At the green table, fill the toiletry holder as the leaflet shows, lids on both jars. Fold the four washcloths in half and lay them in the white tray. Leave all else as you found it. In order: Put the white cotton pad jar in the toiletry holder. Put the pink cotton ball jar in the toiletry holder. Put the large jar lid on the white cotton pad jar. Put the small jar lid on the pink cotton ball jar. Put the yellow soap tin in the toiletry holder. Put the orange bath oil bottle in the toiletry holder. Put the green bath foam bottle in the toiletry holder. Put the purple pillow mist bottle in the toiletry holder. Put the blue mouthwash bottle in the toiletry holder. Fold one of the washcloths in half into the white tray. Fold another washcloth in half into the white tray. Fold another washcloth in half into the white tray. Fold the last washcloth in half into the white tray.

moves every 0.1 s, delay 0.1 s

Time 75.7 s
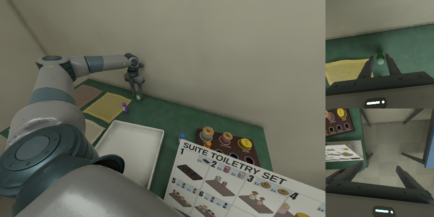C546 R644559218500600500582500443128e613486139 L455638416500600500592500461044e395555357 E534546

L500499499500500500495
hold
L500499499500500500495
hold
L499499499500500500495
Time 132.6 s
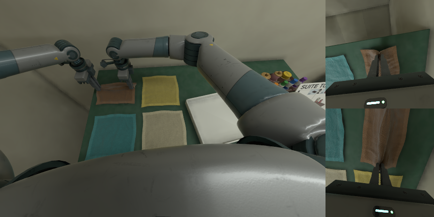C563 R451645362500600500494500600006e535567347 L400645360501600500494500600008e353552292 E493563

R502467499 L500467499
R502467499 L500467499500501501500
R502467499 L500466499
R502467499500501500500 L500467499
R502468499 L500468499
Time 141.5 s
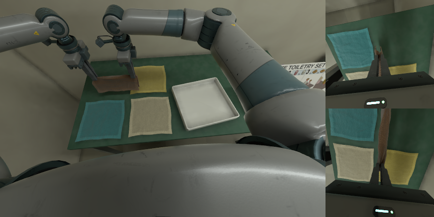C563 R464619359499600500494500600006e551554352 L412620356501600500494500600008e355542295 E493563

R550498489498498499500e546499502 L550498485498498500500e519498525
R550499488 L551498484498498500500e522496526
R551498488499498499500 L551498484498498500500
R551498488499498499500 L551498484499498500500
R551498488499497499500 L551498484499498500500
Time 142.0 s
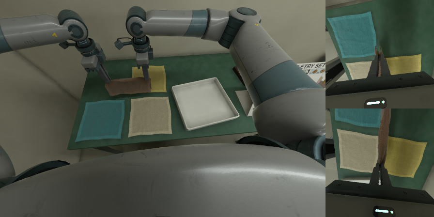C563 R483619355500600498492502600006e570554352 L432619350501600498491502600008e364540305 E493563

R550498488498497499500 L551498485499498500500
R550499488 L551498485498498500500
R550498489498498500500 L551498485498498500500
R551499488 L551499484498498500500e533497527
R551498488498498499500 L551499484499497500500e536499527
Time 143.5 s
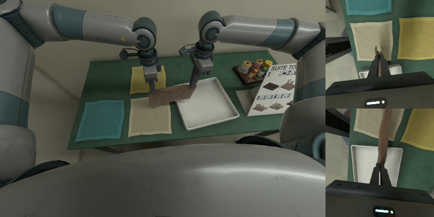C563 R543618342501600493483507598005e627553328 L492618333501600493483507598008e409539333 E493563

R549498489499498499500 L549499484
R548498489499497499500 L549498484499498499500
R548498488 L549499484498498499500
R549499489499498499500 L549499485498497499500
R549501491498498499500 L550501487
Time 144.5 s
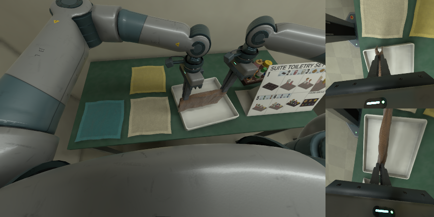C563 R582620337502599488477512596005e652551298 L532620325502599488477512597008e447544338 E493563

R525506505 L525508503
R518505503499499498500 L518506502
R510502502499500499500
L504501500
hold
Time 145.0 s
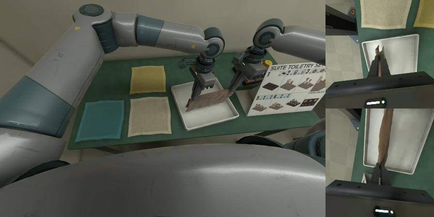C563 R591623339503599485476515596005e654552294 L541622327503599486476514596008e454547337 E493563

hold
hold
hold
hold
L499499498499500500500
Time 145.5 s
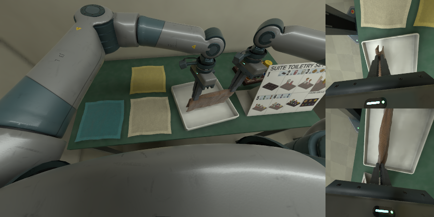C563 R592623339503599485476515596005e654552294 L542623327504599486476514596008e454547337 E493563

hold
Re500495501
Re500489502
Re500484503
Re500484503
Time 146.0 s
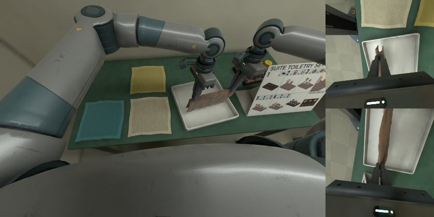C563 R592623339503599485476515596005e654549295 L542623327504599485476515596008e454547337 E493563

Re499483502 Le502502500
Re498483503 Le502498500
Re499482502
Re498483503 Le502499501
Re497483503
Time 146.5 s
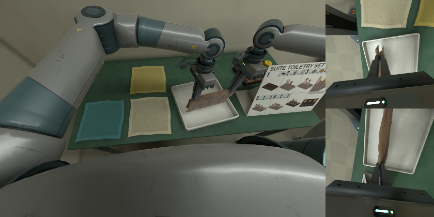C563 R592623339503599485476515596005e654543295 L542623327504599485476515596008e454547337 E493563

Re497479503
Re496480504
Re496478504
Re495479505
Re494478505
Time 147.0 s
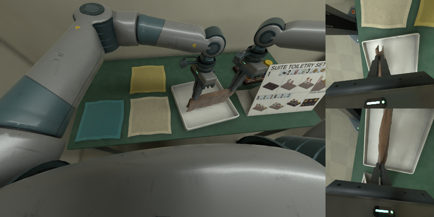C563 R592622339503599485476515596005e652534296 L542622327504599485476515596008e454546337 E493563

Re494478505
Re494480505
hold
hold
hold
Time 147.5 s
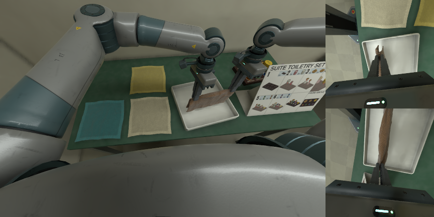C563 R592623339503599485476515596005e651527297 L542623327504599485476515596008e455547337 E493563

hold
hold
R499503501 L498503501
R498508503499500499500 L497508503499500500500
R497514506e493510514 L496514506498499500500
R496517508498500499500e493515516 L495517508498499499500
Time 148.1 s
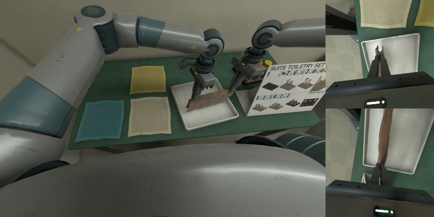C563 R591625340504599484476516596005e649528300 L541625328504599485476516596008e454548337 E493563

R496519509498500499500e493520516 L495519509497500499500
R496519510497500499500e492519517 L495519510
R496518511e491519517 L495519511497500499500
R496516512497500499500e490520518 L495517512497500499500
R495514514e489518518 L494515514497500499500
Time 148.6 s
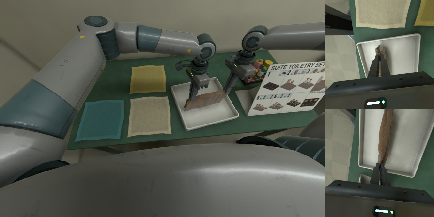C563 R590632345505598480476520595005e647535306 L540632332505598481476520595008e452554337 E493563

R495513516497499499500e487515520 L494513515497500499500
R495513517497500499500 L494512516497500500500
R495512517497500499500 L494512517497499500500
R495512517497500499500 L494512517497500500500
R495512516497500499500 L494512517497500499500
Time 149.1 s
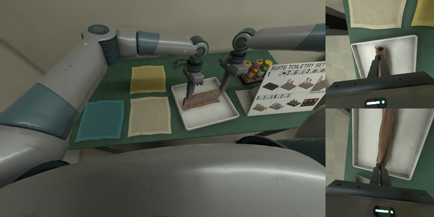C563 R588639353506597475476525594005e641540314 L538639340506597476476525594008e452559337 E493563

R495513516497500499500 L495513516497500499500
R495514516497500499500 L495514515497500499500
R496514515497500499500 L495514515497500499500
R495514515497499499500 L495514515497500499500
R496514515498500498500 L494515515497500499500
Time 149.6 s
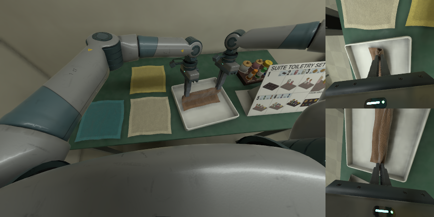C563 R586644359506595471477530592005e634543321 L536644346507596471477529593008e452564336 E493563

R495514515498500498500 L494514515497500499500
R496514514498500499500 L494514514497500500500
R496513514498500499500 L495514513497500500500
R496513513498500499500e480507517 L496513512498500500500
R496513513498500499500 L496513512498500499500
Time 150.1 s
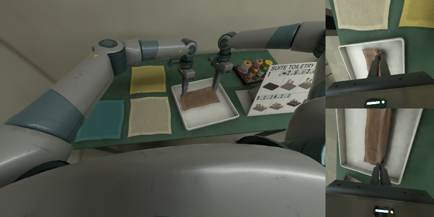C563 R585650365508594467477534591005e627547328 L535650352508594467477534591008e455569334 E493563

R496513513498499499500 L495513512
R496512513498499499500 L495513512498500499500
R497511511498500499500 L495512511498500500500
R497510509 L496510509
L497506505
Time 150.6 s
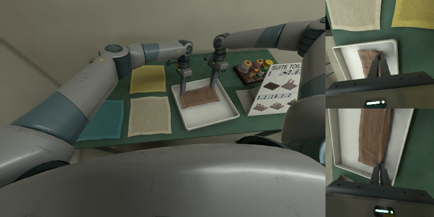C563 R583655370508593464477537590005e620549333 L534655357509593464477537590008e459572333 E493563

R499503502
L498500500500500500500
hold
hold
hold
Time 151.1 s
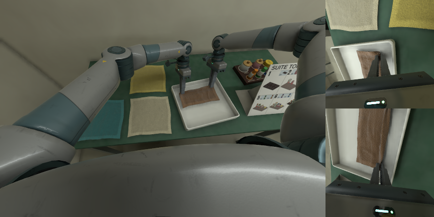C563 R583656371508593464477537590005e619550334 L533656358509593464477537590008e460573333 E493563

R500499499500500499517 L498499499500500500514
hold
hold
L500499498
hold
hold
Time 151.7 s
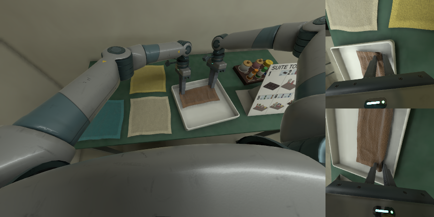C563 R583656371509593464478537590022e619550334 L533656358509593464477537590022e460573332 E493563

hold
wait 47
R498499499 L497499499
hold
hold
R498498499
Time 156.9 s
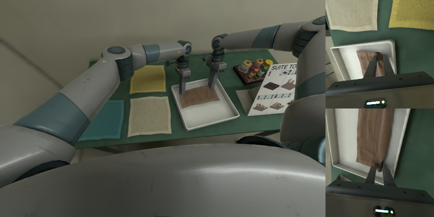C563 R583656371509593464477537590022e619550334 L533656358509593464477537590022e460573333 E493563

hold
hold
R499494500 L499494499500500500503
R499489501500500500503 L498489501
R498484503 L498484502
R498482503500500500504 L497482503
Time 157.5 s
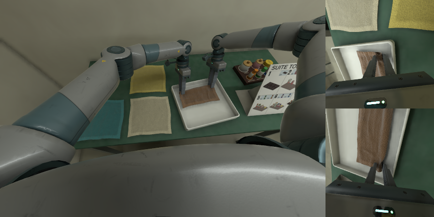C563 R583654371509593464478537590025e619549334 L533654359509593464477537590025e459572333 E493563

R498480503 L498481502501500500500
R498478502501500501504 L497479502502500501507
R496473501503500501500 L497473501504500501500
R495467500505500501506e509480493 L495467500505500501505
R494461500507500501500 L493461501507500501500
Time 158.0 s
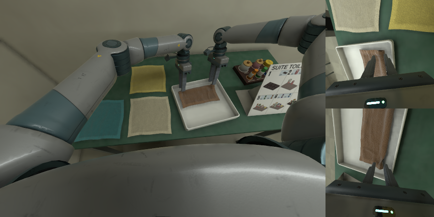C563 R582646373508594466477535591037e621544332 L532646360508594466477535591037e456565335 E493563

R490458501508500502504 L489458501508500502504
R481461503508500502500 L481461504508501502500
R470468506508501502500 L470468508508502502500
R458480509507502502500e484490511 L458480513507502501500
R448491511506503501500e474495518 L448491517506503501500
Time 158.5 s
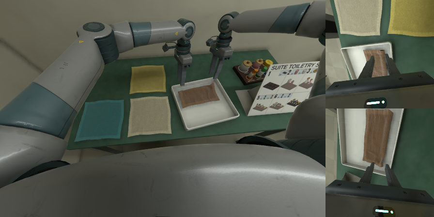C563 R575631375506597476477524594041e623536330 L525631362506597477477524594041e444554338 E493563

R443499512505504501500e466499523 L443499518505503501500
R441502512505504501503e464501523 L441503518505504501504
R441503512505504501500e460502524 L441503518505504501500
R442503512506503501504e459502523 L441503518505504501500
R441503512506503501500e459503521 L441503518505503501500
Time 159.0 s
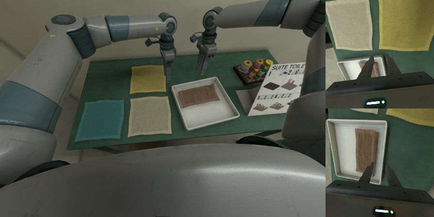C563 R553631380504599483482517597046e610535339 L503631370504599484482516597045e426552337 E493563

R441503512506503501500e458505520 L441504519505503501500
R441503513505504501500e456506519 L441504519505503501500
R441503513505504501500e454506518 L441503519505503501503
R442504513505504501500e454507516 L441503518505503501500
R442503512506503501503e452507515 L442503518505504501504
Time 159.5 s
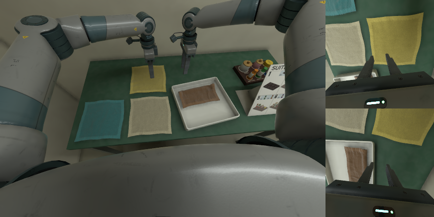C563 R527633386502600491487509599046e592536346 L477633379502600492486508599048e409551333 E493563

R442503512506503501500e451506513 L442503518505504501500
R443504512506503502500e452506511 L444504518505503502500
R450508510505503501500 L449508516505503502500
R459513509504502501500 L458513513
R471519506503502501500 L470519509503502501500
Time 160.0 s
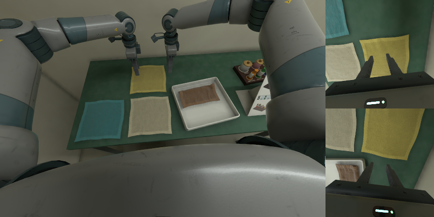C563 R508635391501600497491503600049e575539351 L457635386500600498491502600049e396552328 E493563

R481523504 L481523506
R490527501 L490527503
R495527501 L495528501
R498525499 L498525500
R500520499501500500500 L500520499
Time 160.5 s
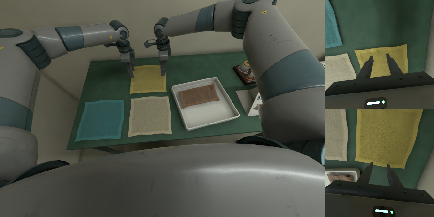C563 R501646392500600499492501600049e569546352 L450646388500600500492500600049e395558327 E493563

R501513499 L500512499
hold
hold
hold
hold
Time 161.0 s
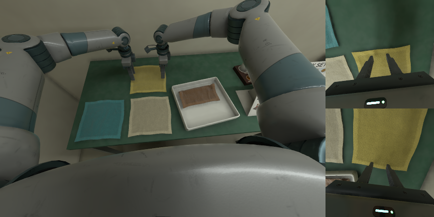C563 R501650392500600500492500600049e568549352 L450650388500600500492500600049e395560327 E493563

hold
L501500499
R501499499
hold
L501499499
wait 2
R501504498e496502500 L501503499
R501509498500501500500 L500509500500501500500
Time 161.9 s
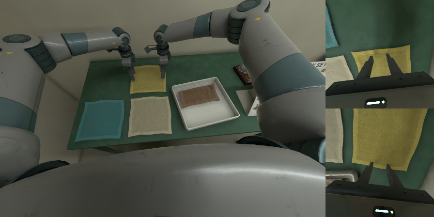C563 R501650392500600500492500600049e568549352 L450650388500600500492500600049e396560327 E493563

R501515498 L500514500
R500517498 L500517501
R500515498 L500514501501501500500
R500511499 L500511500
R501508499 L500508499
